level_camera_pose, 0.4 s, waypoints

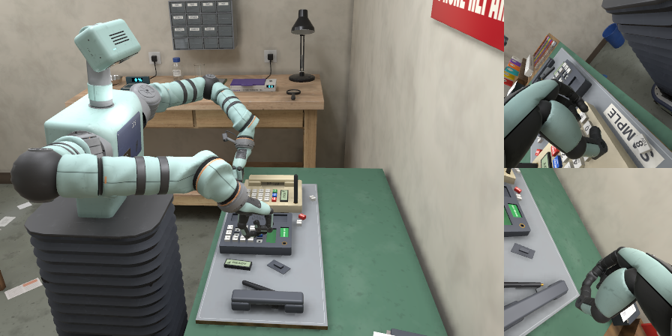R -7 541 786, 0 100 0, 94 0 33, 0, tips 14 33 90, 16 43 91, 6 37 57. L -65 679 1309, 1 100 0, 17 0 99, 16, tips 14 -20 90, 14 -59 91, 5 -37 62. Base. Camera 756, -1 43 90, 100 3 0
R498635447500600500594500533000t500500500i500500500m500500500 L484670577501600500517500599016t500500500i500500500m500500500 B500500500

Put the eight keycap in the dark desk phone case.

Rt500502499i500498499m500500499 L482678587500600500538500592016
